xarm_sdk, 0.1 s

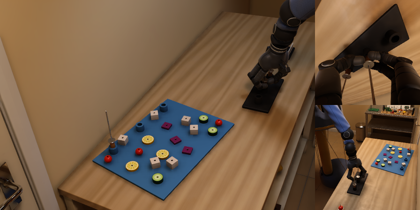R 85 -1067 45, 12 -23 -97, 97 24 6, 7, tips 0 -18 157, 15 10 158, -15 14 160. Base. Camera 545 177 897, -3 -81 -58, -99 9 -8
arm.set_servo_cartesian([84.5, -1067.0, 44.5, 176.4, 14.8, 102.8])
arm.set_gripper_position(38)
arm.move_thumb(0.0, -17.6, 157.0)
arm.move_index(15.2, 9.8, 157.7)
arm.move_middle(-15.2, 13.6, 160.3)
base.move(0.0, 0.0, 0.0)

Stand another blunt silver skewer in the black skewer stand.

arm.set_servo_cartesian([84.0, -1067.0, 43.1, 176.4, 14.8, 102.8])
arm.set_gripper_position(203)
arm.move_thumb(0.0, -35.7, 160.0)
arm.move_index(15.2, 30.4, 159.8)
arm.move_middle(-15.2, 30.2, 160.3)
base.move(0.0, -0.1, 0.0)
